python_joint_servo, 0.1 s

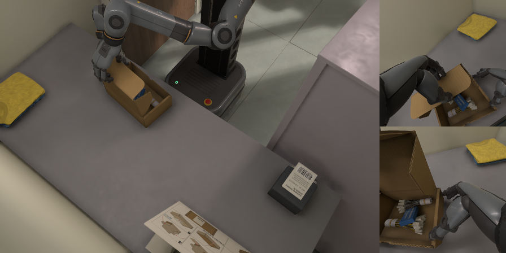R joints 9 28 -27 109 28 -62 76, 564 -98 73, 1 70 -72, 90 -32 -30, 96, tips 17 -12 121, 29 104 124, 6 107 125, -18 107 121. L joints 57 16 -37 85 36 -98 47, 628 -12 242, -24 -2 -97, -96 12 23, 46, tips 18 -12 123, 26 -76 124, 6 -74 123, -15 -77 121. Torso joints 651. Base. Camera 1022 601 1146, -37 -26 -89, -59 81 1
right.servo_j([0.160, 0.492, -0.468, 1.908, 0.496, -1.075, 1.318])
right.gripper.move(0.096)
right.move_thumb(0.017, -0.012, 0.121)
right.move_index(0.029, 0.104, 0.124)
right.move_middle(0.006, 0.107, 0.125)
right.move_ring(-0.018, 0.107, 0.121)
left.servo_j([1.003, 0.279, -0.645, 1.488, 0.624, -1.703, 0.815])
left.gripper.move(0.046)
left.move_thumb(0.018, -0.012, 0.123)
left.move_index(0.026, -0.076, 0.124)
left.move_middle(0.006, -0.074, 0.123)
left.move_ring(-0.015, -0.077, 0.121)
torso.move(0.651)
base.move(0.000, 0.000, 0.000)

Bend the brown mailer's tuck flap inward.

right.servo_j([0.159, 0.485, -0.481, 1.876, 0.470, -1.042, 1.306])
right.move_thumb(0.005, -0.006, 0.121)
right.move_index(0.030, 0.107, 0.123)
left.servo_j([0.855, 0.318, -0.683, 1.670, 0.552, -1.703, 0.865])
left.gripper.move(0.031)
left.move_thumb(0.017, -0.020, 0.123)
left.move_index(0.026, -0.077, 0.125)
left.move_middle(0.006, -0.078, 0.125)
torso.move(0.649)
